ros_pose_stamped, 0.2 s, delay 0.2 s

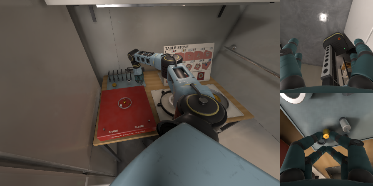R 496 -535 879, -17 -10 -98, 52 -86 0, 10, tips 19 -13 130, 19 13 130, -19 5 130, -19 -6 131. L 156 459 1133, -5 7 -100, 83 -55 -8, 112, tips 19 66 131, 19 -66 131, -19 -66 131, -19 66 131. Base. Head -50 47. Camera 103 -61 1394, 44 -52 -74, -76 -64 0
right_pose: {position: {x: 0.4958, y: -0.5350, z: 0.8786}, orientation: {x: 0.958, y: 0.268, z: -0.098, w: 0.027}}
right_gripper: {position: 0.0098}
right_thumb: {thumb_x: 0.0186, thumb_y: -0.0132, thumb_z: 0.1302}
right_index: {index_x: 0.0186, index_y: 0.0128, index_z: 0.1302}
right_middle: {middle_x: -0.0186, middle_y: 0.0050, middle_z: 0.1302}
right_ring: {ring_x: -0.0186, ring_y: -0.0056, ring_z: 0.1305}
left_pose: {position: {x: 0.1562, y: 0.4588, z: 1.1330}, orientation: {x: -0.880, y: -0.473, z: 0.004, w: 0.041}}
left_gripper: {position: 0.1117}
left_thumb: {thumb_x: 0.0186, thumb_y: 0.0661, thumb_z: 0.1311}
left_index: {index_x: 0.0186, index_y: -0.0661, index_z: 0.1310}
left_middle: {middle_x: -0.0186, middle_y: -0.0661, middle_z: 0.1310}
left_ring: {ring_x: -0.0186, ring_y: 0.0661, ring_z: 0.1310}
base: {forward: 0.0000, left: 0.0000, turn_left: 0.000}
head: {pan: -0.870, tilt: 0.827}

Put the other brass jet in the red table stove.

right_pose: {position: {x: 0.4946, y: -0.5308, z: 0.9111}, orientation: {x: 0.950, y: 0.297, z: -0.094, w: 0.028}}
right_gripper: {position: 0.0000}
right_thumb: {thumb_x: 0.0185, thumb_y: -0.0029, thumb_z: 0.1257}
right_index: {index_x: 0.0186, index_y: -0.0045, index_z: 0.1222}
right_middle: {middle_x: -0.0186, middle_y: -0.0127, middle_z: 0.1202}
right_ring: {ring_x: -0.0186, ring_y: 0.0131, ring_z: 0.1206}
left_pose: {position: {x: 0.1562, y: 0.4589, z: 1.1330}, orientation: {x: -0.880, y: -0.473, z: 0.003, w: 0.041}}
